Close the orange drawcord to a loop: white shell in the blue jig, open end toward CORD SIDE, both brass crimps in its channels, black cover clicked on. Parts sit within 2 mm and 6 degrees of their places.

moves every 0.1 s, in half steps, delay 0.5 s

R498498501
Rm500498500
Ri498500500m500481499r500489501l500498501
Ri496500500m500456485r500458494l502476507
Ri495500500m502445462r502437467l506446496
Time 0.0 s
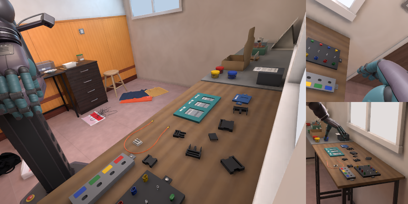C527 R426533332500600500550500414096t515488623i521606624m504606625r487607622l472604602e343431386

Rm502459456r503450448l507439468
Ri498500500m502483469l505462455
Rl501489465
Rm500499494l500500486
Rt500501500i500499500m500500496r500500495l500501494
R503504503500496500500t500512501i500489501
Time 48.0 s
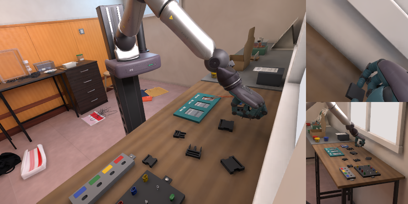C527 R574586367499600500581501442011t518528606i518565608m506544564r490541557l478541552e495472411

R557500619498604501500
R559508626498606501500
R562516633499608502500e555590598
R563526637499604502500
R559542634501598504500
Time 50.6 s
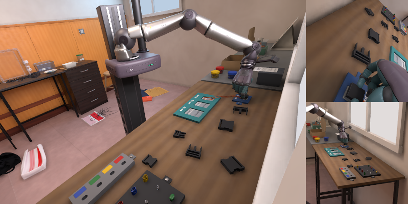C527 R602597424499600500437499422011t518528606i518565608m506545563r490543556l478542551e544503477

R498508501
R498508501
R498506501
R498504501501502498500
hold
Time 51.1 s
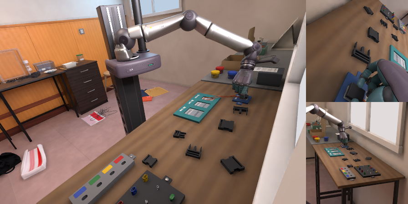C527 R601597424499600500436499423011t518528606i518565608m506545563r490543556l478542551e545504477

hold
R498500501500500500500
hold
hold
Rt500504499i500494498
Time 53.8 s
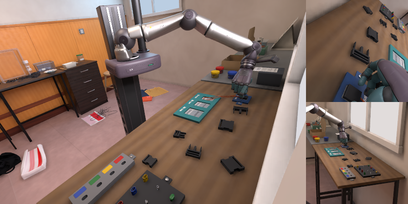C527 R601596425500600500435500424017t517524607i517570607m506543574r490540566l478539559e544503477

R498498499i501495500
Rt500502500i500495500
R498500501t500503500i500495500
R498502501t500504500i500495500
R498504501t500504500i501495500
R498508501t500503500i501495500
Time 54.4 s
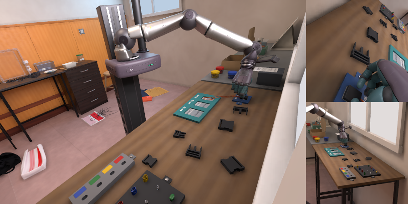C527 R601596424500600500435500424009t517529607i518563608m506543574r490540566l478539559e544503477

R496510499t500503500i501495500
R496514501t500503500i500496500
R496520501t500503500
R498524501t500503500
R497528503t500502501
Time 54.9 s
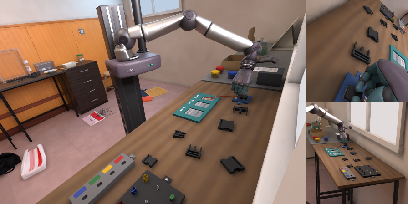C527 R601597424500600500435500424000t517534607i519556608m506543574r490540566l478539559e544504477

R495532503t501502502
R495534503
R493534502
R493536502
Rt501502502
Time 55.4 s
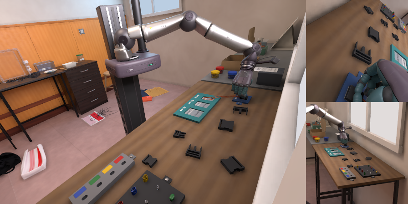C527 R602598424500600499435500424000t517539605i520550606m506543574r490540566l478539559e545505476

Rt500497502i499502503
Rt501504499i500497500m500500499r500500499l500500499
Rt502510495i502491496m500500497r500500497l501500497
Rt503516492i503487493
Rm500500497r500500497l501501497
Rm500500497r500500497l501500498
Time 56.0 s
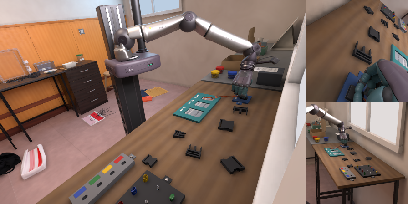C527 R602598424501600499435499424000t517540604i520551605m506543574r490540566l478539559e545506476

Rm500500497l500500498
Rm500500497r500500497l500500498
Rm500500497l500500498
Rm500500497r500501497l500501498
Rm500500497l500501498
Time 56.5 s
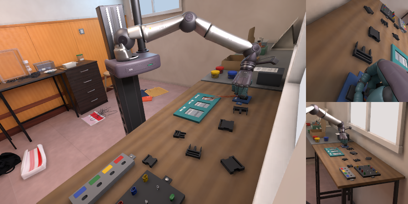C527 R602598424501600498435499424000t517540603i520551604m506543571r490540563l479540556e545506476

hold
Rm500501498r500501499l500501499
R493530502t503515493
R493512502t502509497i501494498m500500501r500500501l500500501
R491488504t501495502i499508502m500497504r500499504l501498503
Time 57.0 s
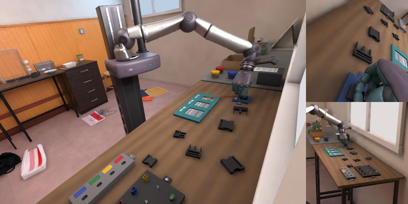C527 R602598424501600498435499424000t517540603i520551604m506543566r490540559l479540553e545506476

R481442507t500487504i497519504m500498508r500499508l500499504
R472394513t499483504i497521504m500500509l500499503
R460368518t499487502m500502507
R453380522i499505500r500500502l500500502
R456416519
R467448514t500499500i500499500l500500502
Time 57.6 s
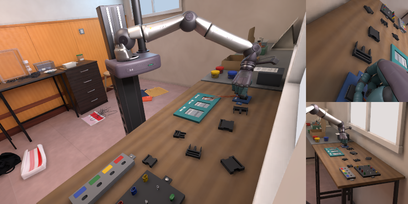C527 R601598424500600499435499424000t518539603i519554604m506542566r491540560l479540554e545505477

R480474507l500500502
Rl501499502
hold
hold
hold
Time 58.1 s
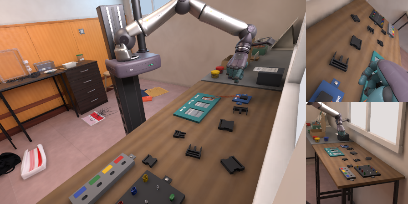C527 R594576428500600500435500424020t517523606i517572607m506544574r491540566l478540557e539484483

hold
hold
hold
hold
hold
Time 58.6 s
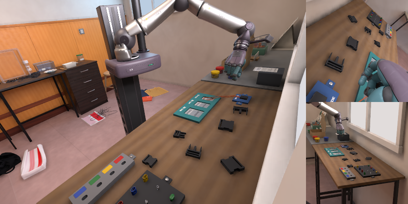C527 R592574428500600500435500424020t517523607i517571608m506544574r491540566l479539559e537480485

hold
hold
hold
hold
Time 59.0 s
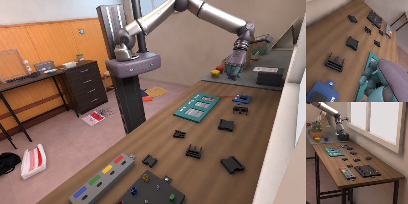C527 R592574428500600500435500424020t517523607i517571608m506544574r491540566l479539559e537480485

hold
hold
hold
hold
hold
hold
hold
hold
hold
hold
hold
hold
hold
hold
hold
hold
hold
hold
hold
hold
R498498501
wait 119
done
